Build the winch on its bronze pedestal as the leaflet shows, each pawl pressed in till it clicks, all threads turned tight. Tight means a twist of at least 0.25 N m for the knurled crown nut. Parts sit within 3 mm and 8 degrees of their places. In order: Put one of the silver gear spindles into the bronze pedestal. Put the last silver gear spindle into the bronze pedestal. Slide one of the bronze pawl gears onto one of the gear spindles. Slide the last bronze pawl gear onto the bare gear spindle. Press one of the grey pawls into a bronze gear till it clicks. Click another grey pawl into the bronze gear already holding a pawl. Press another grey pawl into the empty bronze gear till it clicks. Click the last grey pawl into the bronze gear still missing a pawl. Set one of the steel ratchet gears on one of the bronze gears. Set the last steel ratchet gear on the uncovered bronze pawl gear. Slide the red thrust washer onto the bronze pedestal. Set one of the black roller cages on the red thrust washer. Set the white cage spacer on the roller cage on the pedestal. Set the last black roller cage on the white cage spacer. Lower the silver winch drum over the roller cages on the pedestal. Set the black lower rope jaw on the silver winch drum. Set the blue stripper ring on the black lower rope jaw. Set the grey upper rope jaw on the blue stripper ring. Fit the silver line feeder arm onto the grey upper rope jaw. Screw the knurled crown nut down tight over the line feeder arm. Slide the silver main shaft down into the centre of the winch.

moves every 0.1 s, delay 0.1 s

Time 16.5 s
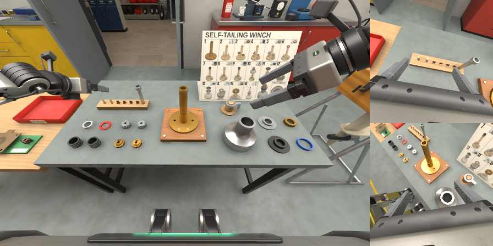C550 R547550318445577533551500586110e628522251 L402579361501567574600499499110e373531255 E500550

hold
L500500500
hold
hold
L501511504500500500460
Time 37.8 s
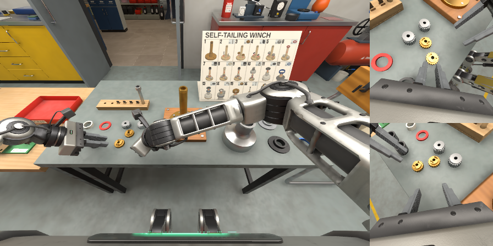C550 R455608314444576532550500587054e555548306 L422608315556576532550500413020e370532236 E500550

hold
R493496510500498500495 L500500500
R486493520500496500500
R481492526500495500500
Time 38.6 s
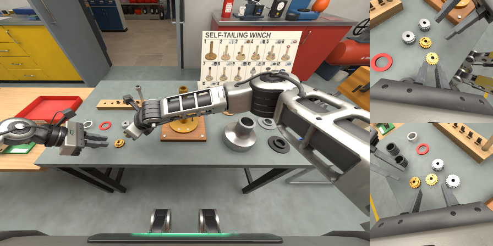C550 R445605327442577527542500591049e547543306 L422608315556576532550500413020e370532236 E500550

R497506502
R498504500
hold
R500501501
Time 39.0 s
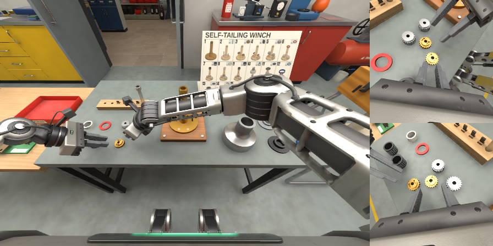C550 R443608328442577527542500591049e545545306 L422608315556576532550500413020e370532236 E500550

hold
hold
hold
R493505503e490499499
R486511507
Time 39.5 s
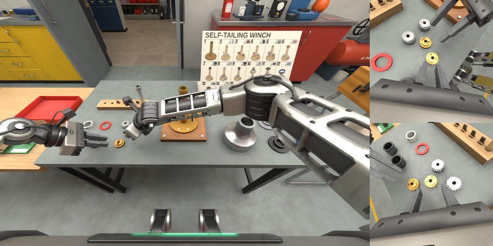C550 R444608328442577527542500591049e544545306 L422608315556576532550500413020e370532236 E500550

R483513507
R486514506
R489512505 L500500500
R492509504
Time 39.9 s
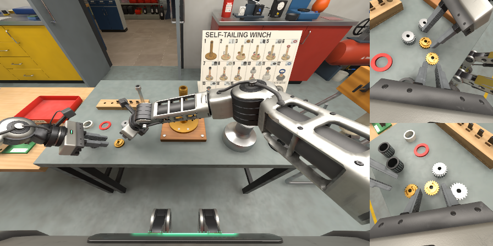C550 R437613331442577527542500591049e537547304 L422607315556576532550500413020e370532236 E500550

R495505503
R497503501
R499502501
hold
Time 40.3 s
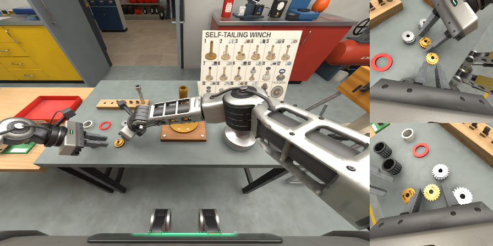C550 R435616332442577527542500591049e533550302 L422607315556576532550500413020e370532236 E500550

hold
hold
R500500500500500500460
R500500500500500500460
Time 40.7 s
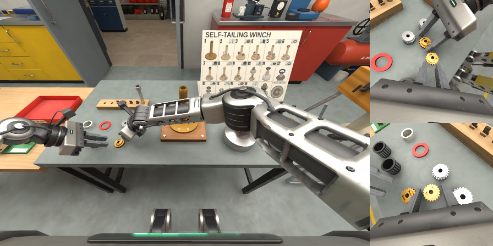C550 R435616332442577527542500591048e533550302 L422607315556576532550500413020e370532236 E500550

R500500500500500500460
hold
R501493500
R502482499
R509473499500501500500
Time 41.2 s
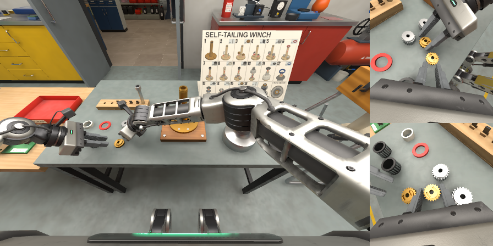C550 R435615332442577527542500591041e533549302 L422607315556576532550500413020e370532236 E500550

R520469496
R533473494500501500500
R544480492500502500500
R551485491e552486505
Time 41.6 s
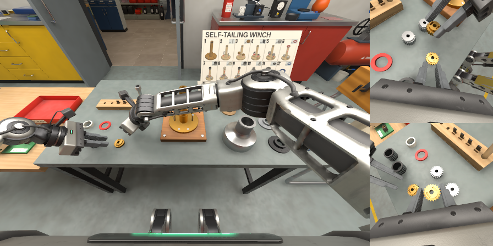C550 R443603331442577528543500590041e544541306 L422607315556576532550500413020e370532236 E500550

R552487491499501500500e551487501
R553488491499501500500e551486497
R553489492500501500500e553489492
R553490494500501500500e551488488
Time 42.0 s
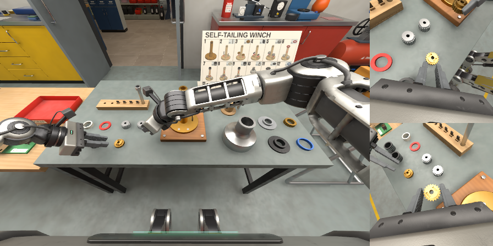C550 R466596327442576529545500589041e567535307 L422607314556576532550500413020e370532236 E500550

R554492496500501500500
R554495499499501500500
R555495501499501500500e547489475
R550497507500501499500e540487475
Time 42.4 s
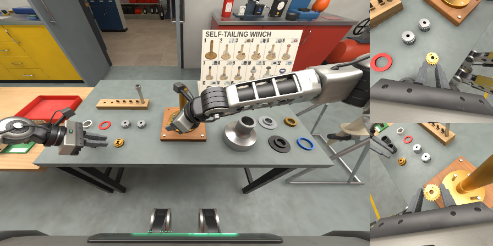C550 R489592325443576530547500588041e590531300 L422607315556576532550500413020e370532236 E500550

R542498516500502499500e529490479
R529500527e514491489
R514499539500501500500e498494501
R504501540500501500500e488498509
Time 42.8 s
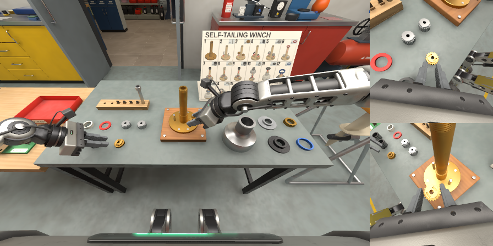C550 R507592332444577531549500587041e602527292 L422608315556576532550500413020e370532236 E500550

R499506532500501500500e487502510
R498509520
R499511509
R500509502
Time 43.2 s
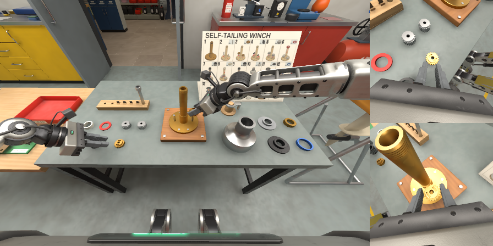C550 R507595346444577532550500587041e597529295 L422608315556576532550500413020e370532237 E500550

R500506500
R500503500
R500502500
hold
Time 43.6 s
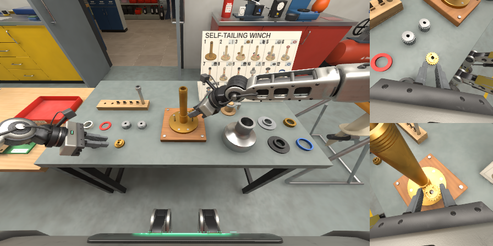C550 R507597347444577532550500587041e597530296 L422608315556576532550500413020e370532237 E500550

hold
hold
R499502500 L503502501500500500534
R498505501 L506504502
R499507501 L507505503
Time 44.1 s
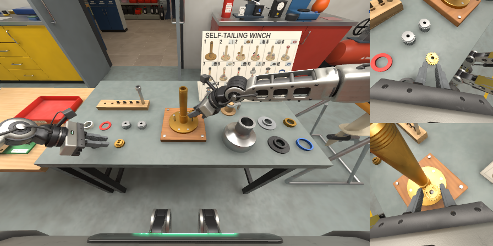C550 R507598347444577532550500587041e597530296 L423608315556576532550500413025e370532237 E500550

R500509500 L506505503
R500515500 L506505503
R500520500 L507505503e502502508
R500517500 L509508505e502503511
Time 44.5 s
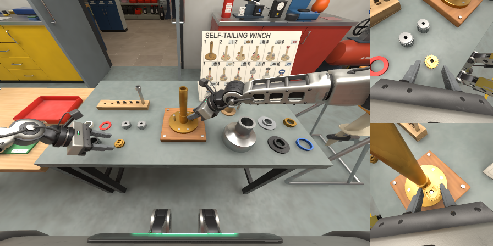C550 R507603347444577532550500587041e596533297 L425611316556576532550500413054e370532241 E500550

R500511500 L511511506e503503515
R500506500 L509510506e503502515
R500504500 L507509504e502501510
L504506503
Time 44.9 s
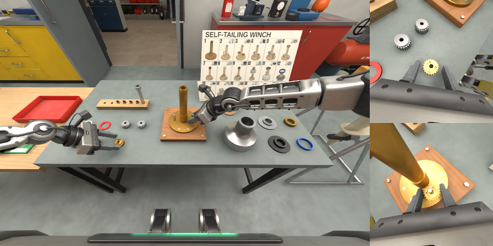C550 R507608347444577532550500587041e595535297 L430614318556576532550500413054e371533247 E500550

R501503500 L502504501
L501501501
hold
hold
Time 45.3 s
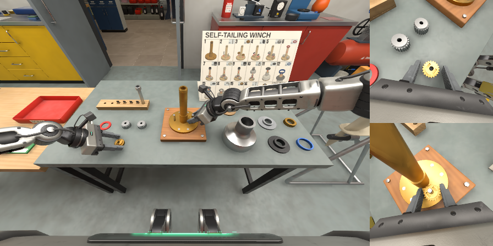C550 R507608347444576532550500587041e595536297 L431616319556576532550500413054e372533249 E500550

R500503500500500500510 L500500500499500501460
R500503500500500500508 L500500500499500500460
R500502500 L500500501500500500460
hold
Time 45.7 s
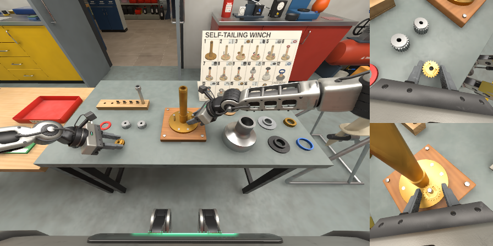C550 R507609347444576532550500587049e595536297 L431616319556577532550499413041e372533249 E500550

R504496498 L501494501
R511487494 L502483501
R520476490e521482487 L507474503
R530469485500499500500 L515469508
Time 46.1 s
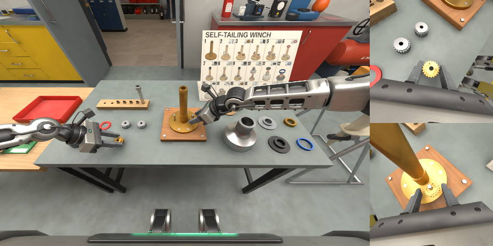C550 R510605345444576532550500587049e597534295 L432611319555577532550500413041e371533248 E500550

R537468482499497500500 L526472514
R541469482499497500500 L537478520
R542470482500497500500 L543483523e513489540
R542470481500496500500 L544485523e517489544
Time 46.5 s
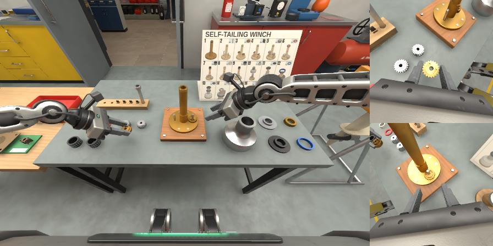C550 R529589337443576530547500588049e615526278 L447599328555577532550500413041e374529259 E500550

R539471482 L543486523501500499500e520489542
R535474484500497500500 L543487523
R527480488 L544487523
R517487493499498500500 L546489521
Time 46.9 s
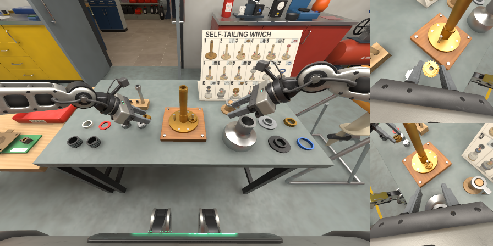C550 R543578330442576528544500590049e623525265 L464594337556576532550500413041e381525273 E500550

R508494496 L546493519
R503498499 L545496517
L537500513e531496527
L525506508e522498518
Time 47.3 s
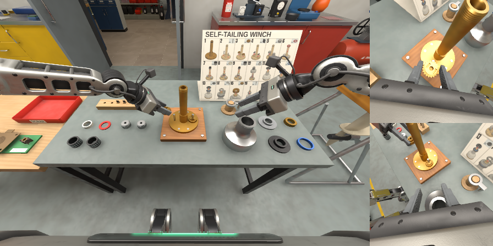C550 R546576329441576527542500591049e625525260 L483592345556576532550500413041e395523289 E500550

L513510504
L505510502
L501507500
L499505499
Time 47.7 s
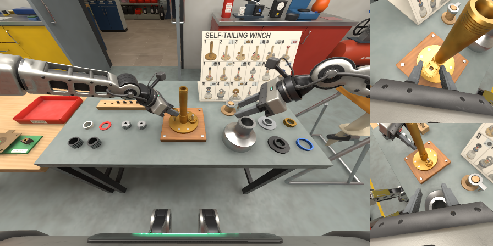C550 R546577329441576527542501591049e625526260 L489596347556576532550500413041e402524294 E500550

L499503500
L499502500
L500501500
hold
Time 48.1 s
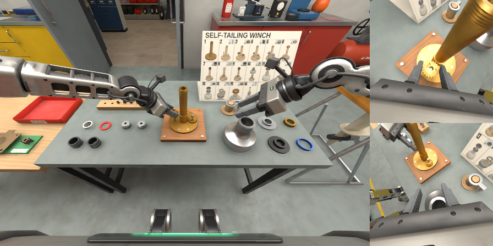C550 R546577329441576527542501591049e625526260 L489598346556576532550500413041e402525294 E500550

hold
L501502500
L502504499
L501505499
L500506499
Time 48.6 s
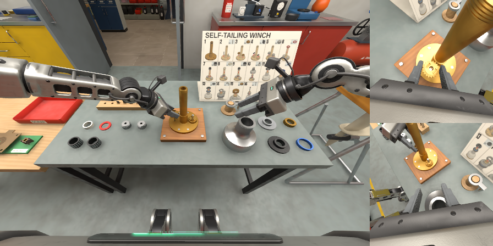C550 R546577329441576527542501591049e625526260 L489599346556576532550500413041e403525295 E500550

L500512500
L500518500
L500518500
L500514500
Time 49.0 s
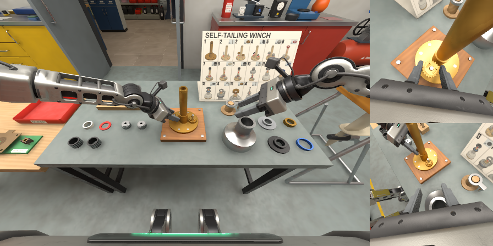C550 R546577329441576527542501591049e625526260 L489605346556576532550500413041e403528296 E500550

L500509500
L500506500
hold
hold
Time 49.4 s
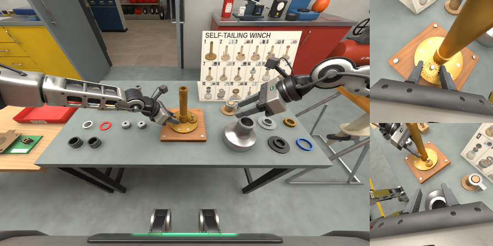C550 R546577329441576527542500591049e625526260 L489608346556576532550500413041e404531296 E500550

L500502500500500500510
L500502500500500500508
hold
hold
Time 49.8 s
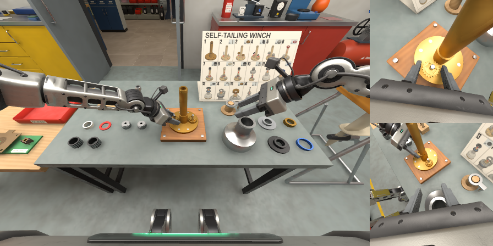C550 R546577329441576527542501591049e625526260 L489609346556576532550500413049e404532296 E500550

L496495498
Re500501500 L489487495e489488493
L483482493500497500500
L478482494500492500500
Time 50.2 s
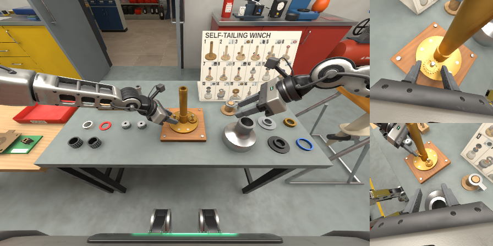C550 R546577329441576527542501591049e625526260 L486605345556576533550500414049e402529295 E500550

L476486496500487500500
R500500500 L477489498500484499500
L478493499501482499500
L478494501501481500500
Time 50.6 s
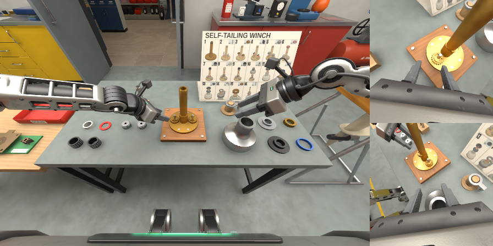C550 R546577329441576527542501591049e625526260 L476600343549576544567500426049e393528287 E500550

L478495501501481499500
L477495501501482499500
L477495502501482499500e492504490
L478495503501482499500e495502493
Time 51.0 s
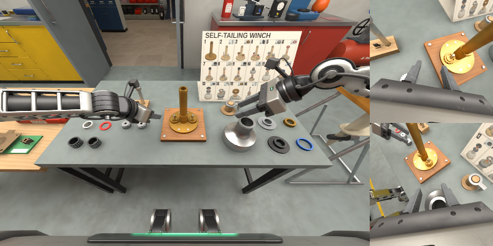C550 R546577329441576527542501591049e625526260 L466597344535574557585501447049e387533281 E500550

L478496503500482500500e495502494
L477496503500481500500e496503495
L473497506502483499500e494501492
L465497510503487499500
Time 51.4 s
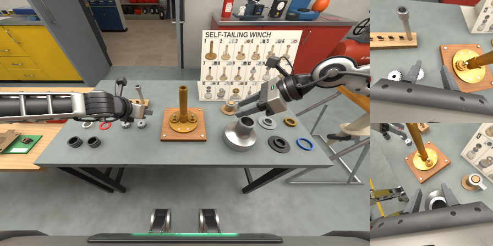C550 R546576329441576527542501591049e625526260 L456595345519573565596500473049e385533278 E500550

L458498515504490500500
L454499520504492500500
L453500523505494500500
L452501524505494499500
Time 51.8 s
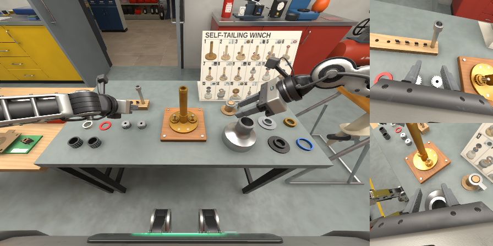C550 R546577329441576527542501591049e625526260 L437594352509569572599500487049e380534270 E500550

L452501524505493499500e494498489
L453501524505493500500
L460504523504495500500
L470510520503496500500
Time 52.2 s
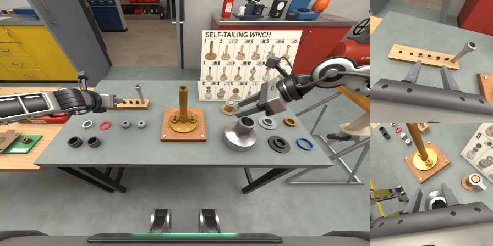C550 R546577329441576527542501591049e625526260 L417594363502564577600500497049e377533265 E500550

L482513516502497500500
L492513511
L498510506
L500506503
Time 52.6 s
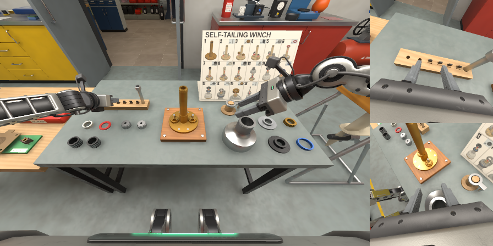C550 R546577329441576527542500591049e625526260 L410600369500562578600500500049e379536268 E500550

L500503502
hold
hold
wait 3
L500502504500500500468
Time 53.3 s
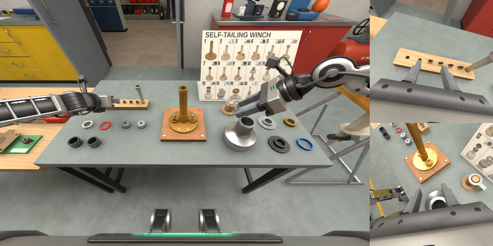C550 R546577329441576527542501591049e625526260 L410601370500562578600500500049e379537269 E500550

L500504508
L500505510
L500505511
L500506511
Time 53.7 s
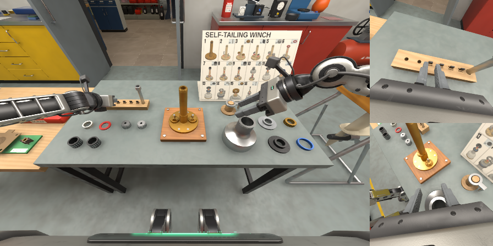C550 R546577329441576527542501591049e625526260 L410603373500562578600500500017e381538272 E500550

L500507510
L500508510e507502510
L500509509e507503509
L499506507e505503506
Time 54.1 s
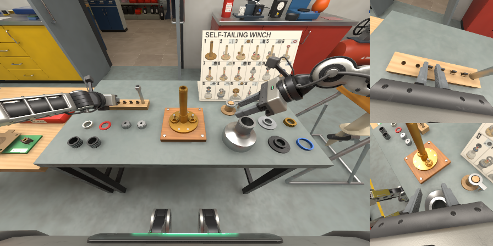C550 R546577329441576527542500591049e625526260 L410606378500562578600500500017e384540276 E500550

L500504504e503502504
L500502502e502501503
L500501501
hold
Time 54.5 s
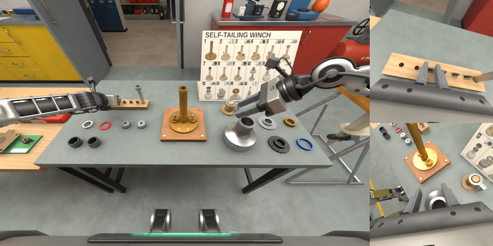C550 R546577329441576527542501591049e625526260 L409608380500562578600500500017e385540277 E500550

hold
hold
L500500500501500500483
hold
hold
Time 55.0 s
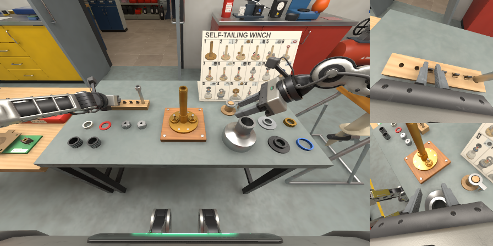C550 R546577329441576527542501591049e625526260 L409608380500561579600500500011e385541277 E500550

hold
L501495500
L502486499
L507482494499501500500
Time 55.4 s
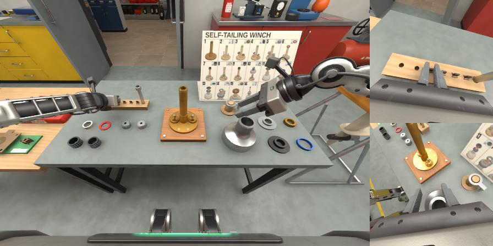C550 R546577329441576527542501591049e625526260 L410607380500561579600500500012e385540277 E500550

L516485487498502500500
L527489479497504500500
L535491471496505500500e495491494
L540492467496505501500
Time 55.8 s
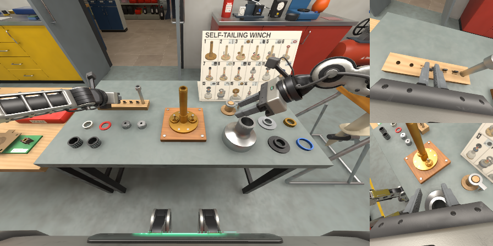C550 R546577329441576527542501591049e625526260 L416601374503563577600500497012e382537274 E500550

L541493466495506501500
L542492467495506500500
L542492467496506500500e502496503
L543493467496506500500e504494507
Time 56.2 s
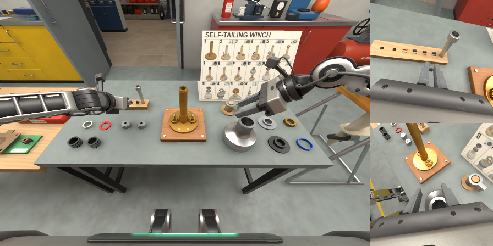C550 R546577329441576527542501591049e625526260 L434597359508568573599500488012e381534272 E500550

L544493469495506500500
L546495472
L547496475500500500500
L548498479502497500500e528509532
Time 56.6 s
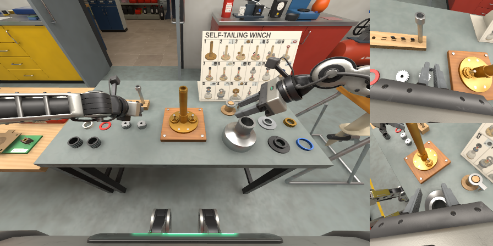C550 R546577329441576527542501591049e625526260 L456594345513572568598500481012e387534281 E500550

L550498482504495500500e538509538
L551499485504494500500
L551500487504494499500
L552500490504494499500
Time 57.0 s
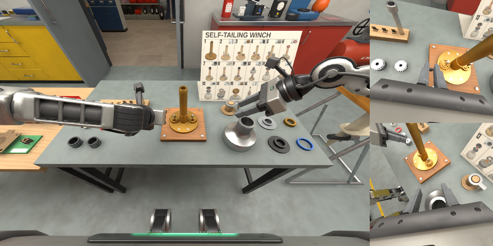C550 R546577329442577527542500591049e625526260 L475593338509569572599501487012e400538293 E500550

L553500493504495500500e562513526
L550500498504495500500e561502521
L545500504504495499500e558488516
L535499515503496499500e546482510
